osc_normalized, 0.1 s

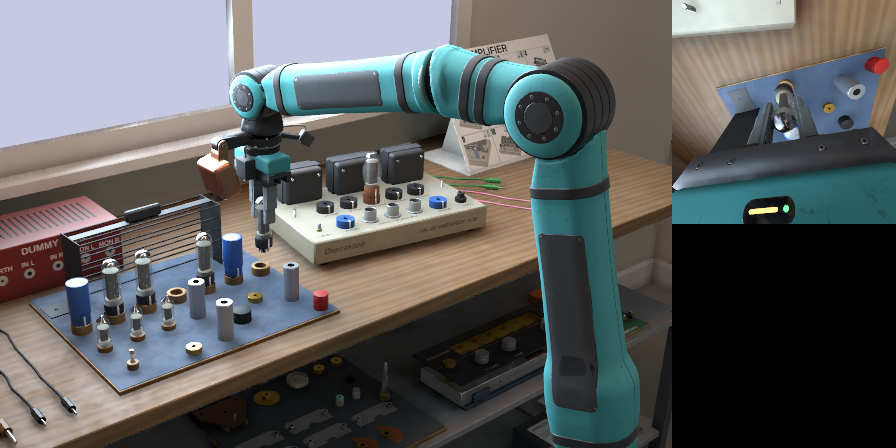R 725 17 124, 0 0 -100, -98 20 0, 28. Camera -352 1100 762, 59 -70 -40, -76 -64 1

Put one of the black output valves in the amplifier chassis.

[-0.009, -0.121, 0.086, 0.001, 0.000, -0.014, 1.00]
